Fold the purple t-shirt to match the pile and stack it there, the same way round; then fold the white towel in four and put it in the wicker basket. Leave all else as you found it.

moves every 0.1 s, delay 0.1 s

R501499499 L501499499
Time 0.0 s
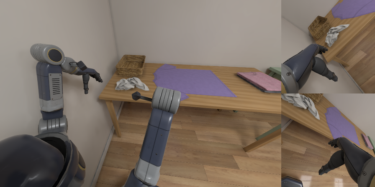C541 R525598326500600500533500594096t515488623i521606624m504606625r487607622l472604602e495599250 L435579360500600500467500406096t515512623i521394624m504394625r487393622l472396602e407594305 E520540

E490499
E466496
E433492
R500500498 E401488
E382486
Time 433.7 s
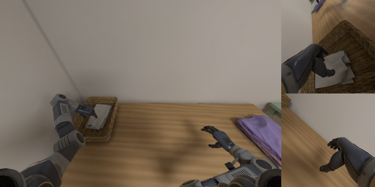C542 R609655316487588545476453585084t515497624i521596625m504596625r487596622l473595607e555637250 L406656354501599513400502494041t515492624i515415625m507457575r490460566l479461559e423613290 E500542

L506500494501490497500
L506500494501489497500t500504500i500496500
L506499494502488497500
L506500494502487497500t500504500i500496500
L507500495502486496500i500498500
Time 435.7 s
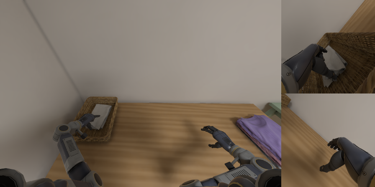C542 R609655317487588545476453585084t515497624i521596625m504596625r487596621l473595607e555637251 L413664348504594533464532413065t514508624i515399625m507457575r490460566l479461559e449636255 E500542

L500514500
L501514500
L501512501
L501510501
L501506500
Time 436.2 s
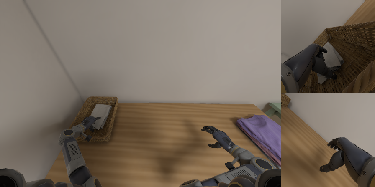C542 R609655317487588545476453585084t515497624i521596625m504596625r487596621l473595607e555637251 L413672349503594535469534411065t514508624i515399625m507457575r490460566l479461559e450637251 E500542

hold
hold
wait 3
L499499500
hold
hold
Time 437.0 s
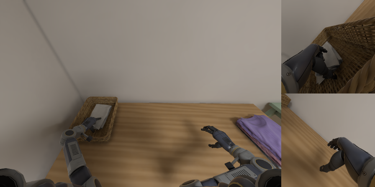C542 R609655317487588545476453585084t515497624i521596625m504596625r487596622l473595607e555637251 L413674349503594535469534411065t514508624i515399625m507457575r490460566l479461559e450637251 E500542

hold
L499500502
L498500504500500501500
L498500506
L499500507
L499499507
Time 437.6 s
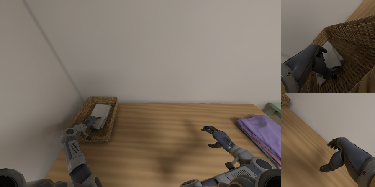C542 R609655317487588545476453585084t515497624i521596625m504596625r487596621l473595607e555637251 L412674351502594535469534411065t514508624i515399625m507457575r490460566l479461559e449636253 E500542

L499499506
L500500505
L499499504e502499507
L497499503500501501500
L495499503500502502500
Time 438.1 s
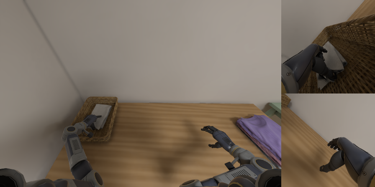C542 R609655317487588545476453585084t515497624i521596625m504596625r487596622l473595607e555637251 L412674355502594535469534411065t515508624i515399625m507457575r490460566l479461559e449636257 E500542

L493500502500503502500
L493500501500503502500
L493500500500503502500
L493499501500503503500
L493500500499502503500
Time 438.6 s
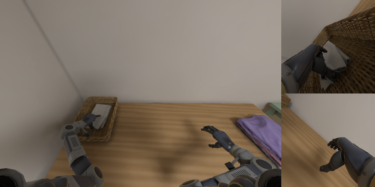C542 R609655317487588545476453585084t515497624i521596625m504596625r487596622l473595607e555637250 L409674356500594535463532413065t515508624i515399625m507457575r490460566l479461559e448635261 E500542

L493500500499502502500
L493500501499503502500
L493500501500503503500
L493500501500503503500
L493500500499503502500
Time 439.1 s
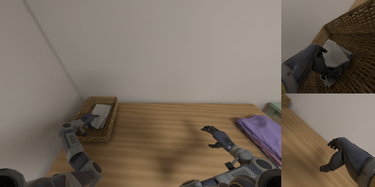C542 R609655316487588545476453585084t515497624i521596625m504596625r487596621l473595607e555637250 L405674357497594533457529414065t515508624i515399625m507457575r490460566l479461559e445633265 E500542

L493500500499502502500
L493500501500502502500
L493500501500503502500
L493499500500503503500
L493500500499503503500
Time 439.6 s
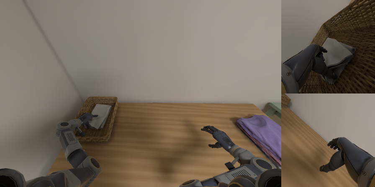C542 R609655316487588545476453585084t515497624i521596625m504596625r487596621l473595607e555637250 L401675358495594533452526416065t515508624i515399625m507457575r490460566l479461559e443632269 E500542

L493501500499503502500
L493500501500503502500
L494500501500502502500
L493500500499502503500
L493500500499503503500
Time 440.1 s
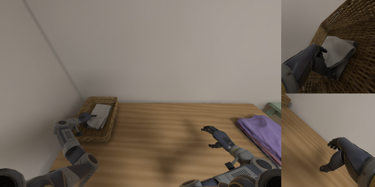C542 R609655316487588545476453585084t515497624i521596625m504596625r487596622l473595607e555637250 L397675358493594532446523419065t515508624i515399625m507457575r490460566l479461559e440630272 E500542

L493499501500503502500
L493500500500502502500
hold
hold
L500499499500501500500
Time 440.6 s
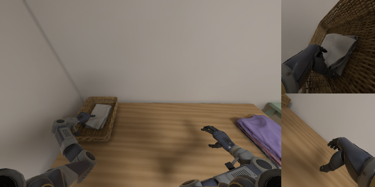C542 R609655316487588545476453585084t515497624i521596625m504596625r487596621l473595607e555637250 L393675359490594532442520421065t515508624i515399625m507457575r490460566l479461559e437629274 E500542

hold
L500499499500500500500
hold
hold
L501500497499501500500
L501501495498502500500
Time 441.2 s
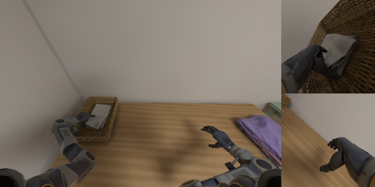C542 R609655316487588545476453585084t515497624i521596625m504596625r487596622l473595607e555637250 L393675359490594531441520421065t515508624i515399625m507457575r490460566l479461559e437629274 E500542

L501500494497503499500
L501500493497504499500
L502500492497504499500
L502500491497504500500
L502499491497504500500
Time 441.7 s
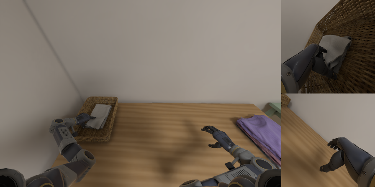C542 R609655316487588545476453585084t515497624i521596625m504596625r487596622l473595607e555637250 L394676355493596527437517424065t515508624i515399625m507457575r490460566l479461559e436628275 E500542

L502499490497504500500t500497501i500502501m500500499
L502498490497505500500t501492502i501507502m500500497r500500498l500499498
L503498489497505499500t500501500i500499500m499500500r500500501l500499500
L504496491497504499500t500503499i500497499r500500501l500500501
L505495493497502500500
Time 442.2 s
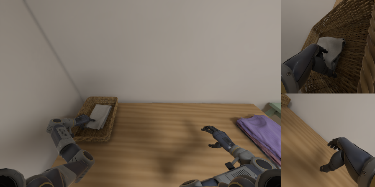C542 R609655316487588545476453585084t515497624i521596625m504596625r487596622l473595607e555637250 L396675350496598522431513429061t515505625i515402626m506457573r490460566l479460559e435628274 E500542

L506489495497501500500
L507484496497500499500
L507479496497500499500
L507478496497500499500
L507478498497499499500
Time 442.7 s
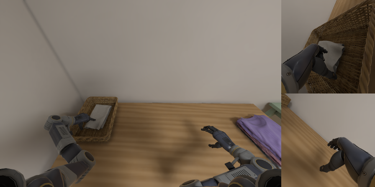C542 R609655316487588545476453585084t515497624i521596625m504596625r487596621l473595607e555637250 L399667347497599516430509429063t515507624i515402626m506457574r490460566l478461560e436629274 E500542

L508479499497498499500
L508479501497498499500
L507479501497498498500
L507479502497498498500
L507481502
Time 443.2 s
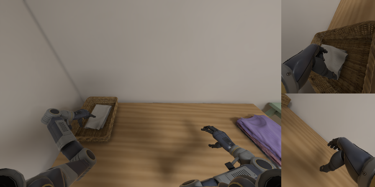C542 R609655316487588545476453585084t515497624i521596625m504596625r487596621l473595607e555637250 L403656348499599510433507426063t515507624i515402626m506457574r490460566l478461560e436628276 E500542

L506482502498499499500
L505484502498499499500
L503491501499499500500
L501497499
hold
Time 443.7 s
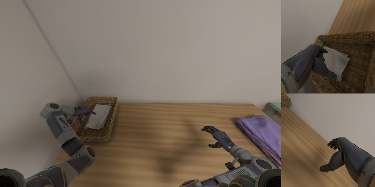C542 R609655316487588545476453585084t515497624i521596625m504596625r487596622l473595607e555637250 L406649349499600507434505425063t515507624i515402626m506457574r490460566l478461560e436626279 E500542

hold
L498503502501499499500
L496506505502497498500
L495508507503495498500
L496509507503495499500
L497510506504495499500
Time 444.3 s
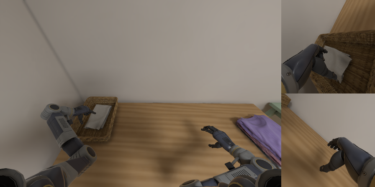C542 R609655316487588545476453585084t515497624i521596625m504596625r487596622l473595607e555637250 L404651351501600510438508422063t515507624i515402626m506457574r490460566l478461560e436626278 E500542

L497511506504495498500
L498512506504494497500
L499513505505494498500e508503497
L500515504503496499500
L501515503
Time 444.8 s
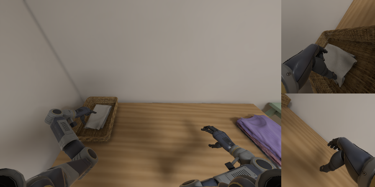C542 R609655316487588545476453585084t515497624i521596625m504596625r487596621l473595607e555637250 L403658355503598517446516417063t515507624i515402626m506457574r490460566l478461560e439628277 E500542

L502515502
L502515502
L503513502
L504511503
L505510503
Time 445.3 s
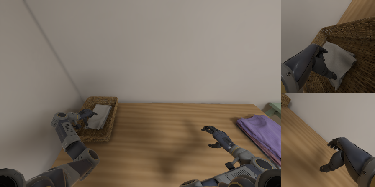C542 R609655316487588545476453585084t515497624i521596625m504596625r487596621l473595607e555637250 L404666357504598518447517417063t515507624i515402626m506457574r490460566l478461560e440628276 E500542

L505509504
L504508504
L504506503
L504505503
L504505502
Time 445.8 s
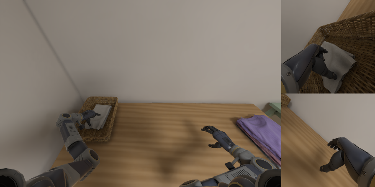C542 R609655316487588545476453585084t515497624i521596625m504596625r487596621l473595607e555637250 L406671359504598518447517417064t515508624i515402626m506457574r490460566l478461560e440629276 E500542

L503504502
L502504501
L502503501
L502502501
hold
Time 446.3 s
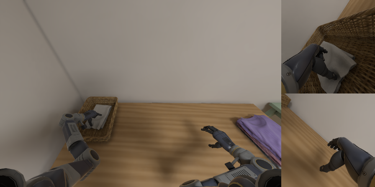C542 R609655316487588545476453585084t515497624i521596625m504596625r487596621l473595607e555637250 L408674361503598518447517417065t514509624i515402626m506457574r490460566l478461560e441629276 E500542

Lt501498501
hold
Lt502497501
Lt502497501
L500494499t502497501
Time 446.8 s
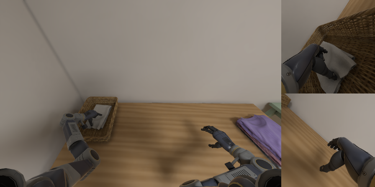C542 R609655317487588545476453585084t515497624i521596625m504596625r487596622l473595607e555637250 L408674361503598518447517417065t514509624i515402626m506457574r490460566l478461560e441628276 E500542

L499488498501499500500t502496501
L499484497
L499482496501500500500t500499500
L498482494500501500500t499502499
L497482491498502501500
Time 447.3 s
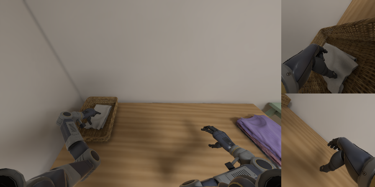C542 R609655316487588545476453585084t515497624i521596625m504596625r487596622l473595607e555637250 L408667360503598519448517417061t516505625i515402626m506457574r490460566l478461560e441629275 E500542

L496481488
L496481487498501501500
L496481486497502501500
L496480487498502501500
L496480487498501500500
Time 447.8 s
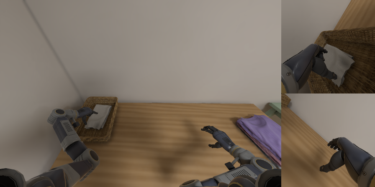C542 R609655316487588545476453585084t515497624i521596625m504596625r487596622l473595607e555637250 L406657354501599515445513418063t515507624i515402626m506457574r490460566l478461560e440629275 E500542

L496481487498501500500
L496482488499502500500
L497484489499502500500
L497486490498501500500
L497488492
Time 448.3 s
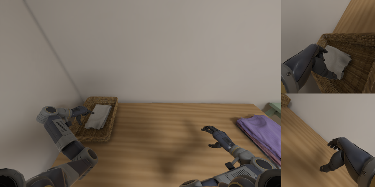C542 R609655316487588545476453585084t515497624i521596625m504596625r487596622l473595607e555637250 L404647347501599512443510419063t515507624i515402626m506457574r490460566l478461560e438628276 E500542

L499493495
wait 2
L500500499
L500500499
L504503501501498499500
L509507504502496499500
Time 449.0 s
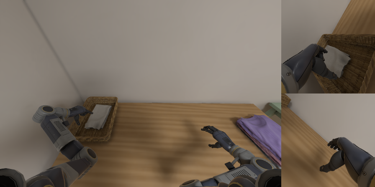C542 R609655316487588545476453585084t515497624i521596625m504596625r487596622l473595607e555637250 L403645346501599511443510419063t515507624i515402626m506457574r490460566l478461560e437627277 E500542

L512511505502494498500
L513513506503493498500
L514515506504492498500
L514516506504491498500
L512518506504491497500
